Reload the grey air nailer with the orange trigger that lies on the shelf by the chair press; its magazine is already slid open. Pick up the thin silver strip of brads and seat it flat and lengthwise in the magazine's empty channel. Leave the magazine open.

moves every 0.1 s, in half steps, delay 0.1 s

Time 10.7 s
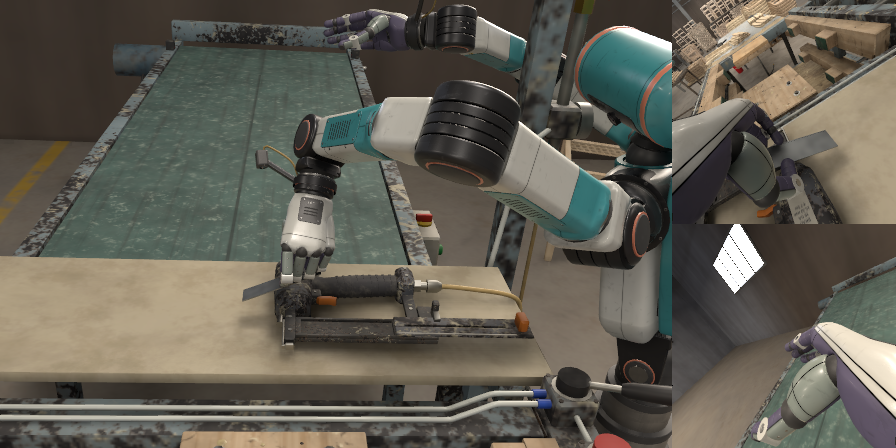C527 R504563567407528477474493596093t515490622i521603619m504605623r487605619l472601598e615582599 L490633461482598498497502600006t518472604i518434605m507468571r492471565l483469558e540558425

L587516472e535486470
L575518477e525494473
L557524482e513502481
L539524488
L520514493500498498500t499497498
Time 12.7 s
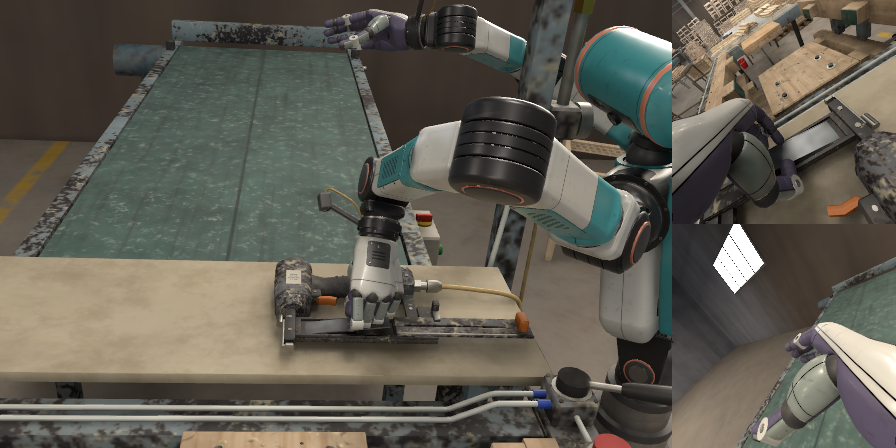C527 R504563567407528477474493596093t515490622i521603619m504605623r487605619l472601598e615582599 L513645453483598497496502600007t517472604i518434605m507467578r492470570l483469562e546560415

hold
hold
Li500502499r499500500l500500501
Lt500500499i500501500r499500500
Lt500501500i500499500r500500499l501500500
Lr501500500l501500500
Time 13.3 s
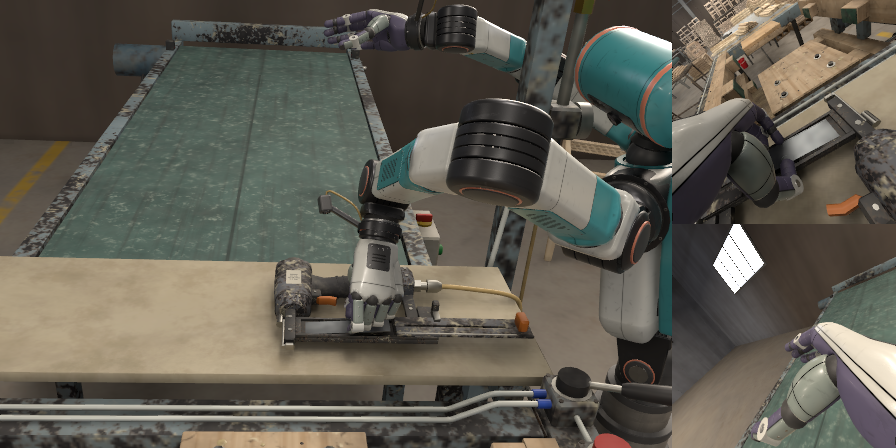C527 R504563567407528477474493596093t515490622i521603619m504605623r487605619l472601598e615582599 L513646453483598497496502600007t517472604i518434605m507467578r492470570l482469562e545560415

Lt500502500i500498500
Lt499504500i499495500m500499504r500499503l500500502
Lt499507501i499492500m500498506l499499506
Li499493500m499498507r499499503
Lt500503501m499498505r499499503l500499505
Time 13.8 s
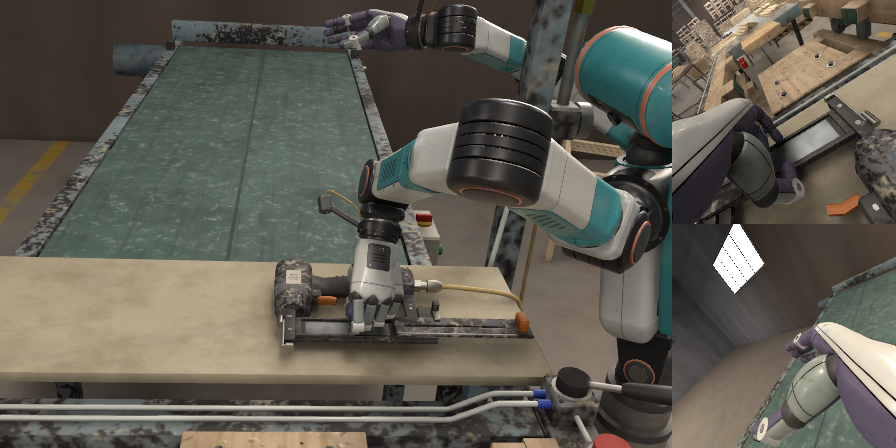C527 R504563567407528477474493596093t515490622i521603619m504605623r487605619l472601598e615582599 L513646453483598497496502600014t517476604i517429605m507466581r492470572l482469564e545560415

Lr499499503l500499503
L502494500
L504472500r500500502l500499502
L508446500
L516430499500498500500
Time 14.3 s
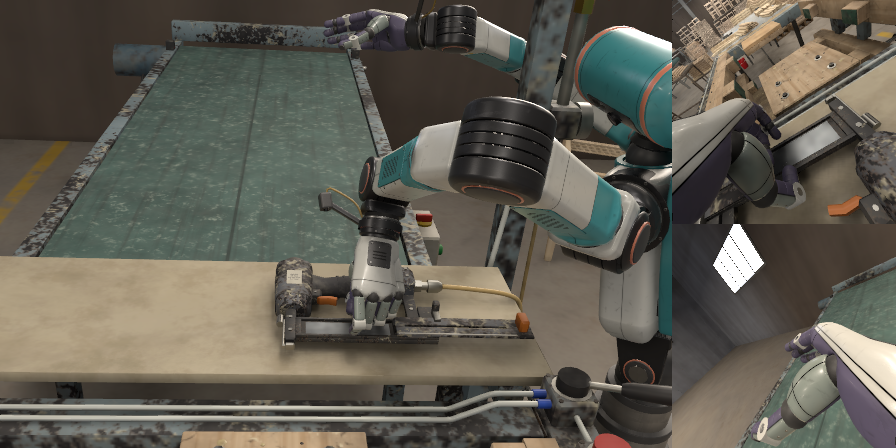C527 R503563567407528477474494596093t515490622i521603619m504605623r487605619l472601598e615582599 L513643453483598497496502600020t517479605i517425605m506464586r491468577l481468569e547559415

L522426499l501500501
L524434501
L522450501498498500500
L514474499
hold
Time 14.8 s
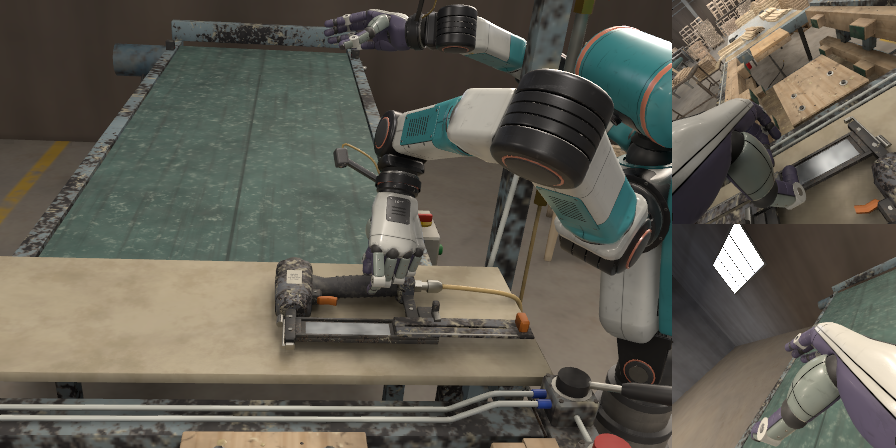C527 R504563567407528477474493596093t515490622i521603619m504605623r487605619l472601598e615582599 L518626453483598497495502600020t517479605i517425605m506464586r492468578l482468570e557551412

hold
L500500500
hold
hold
hold
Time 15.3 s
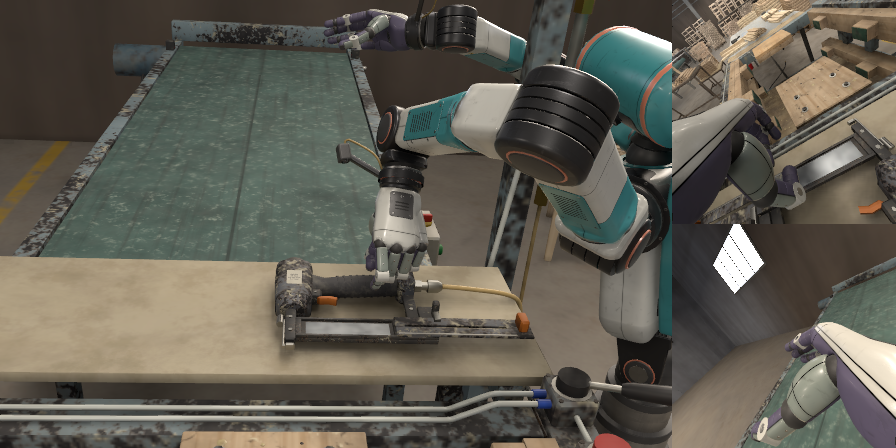C527 R504563567407528477474493596093t515490622i521603619m504605623r487605619l472601598e615582599 L519625453483598496494503600020t517479605i517425605m506464586r492468578l482468570e557550412

hold
hold
hold
hold
hold
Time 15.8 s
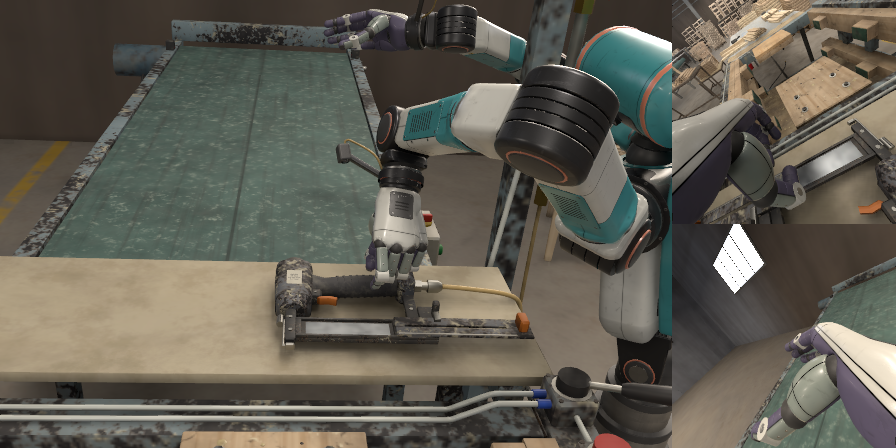C527 R504563567407528477474493596093t515490622i521603619m504605623r487605619l472601598e615582599 L519625453483598496494503600020t517479605i517425605m506464586r492468578l482468570e557550412

done
